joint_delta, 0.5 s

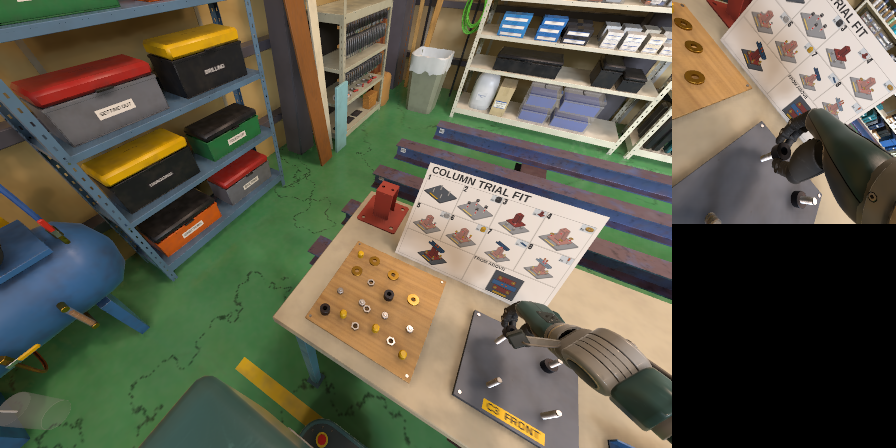R joints 51 63 -78 110 38 -44 43, 512 -196 948, 3 -1 -100, 94 34 2, 21, tips 14 28 124, 23 63 125, 6 64 125, -10 43 56, -22 42 51. Torso joints 840. Base. Head 32 48. Camera 120 36 1559, 57 35 -75, 52 -85 0

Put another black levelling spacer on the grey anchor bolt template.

R476486498478469518511485t501511497i499495499m500495498r500500500l501500500
